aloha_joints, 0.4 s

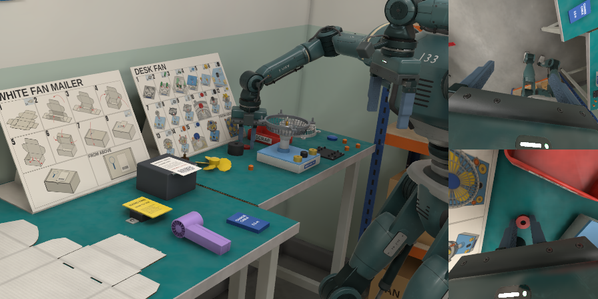R joints 44 86 -70 96 -96 66 -61, 350 -508 13, -1 0 -100, -95 32 1, 26. L joints -18 125 43 122 -51 89 -130, 329 256 345, 0 0 -100, 0 -100 0, 110. Torso joints 398. Base. Camera 1019 1368 679, -29 -90 -33, -96 28 8
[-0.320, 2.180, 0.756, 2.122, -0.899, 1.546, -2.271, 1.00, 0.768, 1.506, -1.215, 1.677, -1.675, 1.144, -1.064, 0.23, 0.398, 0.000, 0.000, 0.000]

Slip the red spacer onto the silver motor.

[-0.319, 2.179, 0.756, 2.122, -0.899, 1.547, -2.271, 1.00, 0.782, 1.530, -1.198, 1.704, -1.664, 1.173, -1.060, 0.00, 0.398, 0.000, 0.000, 0.000]
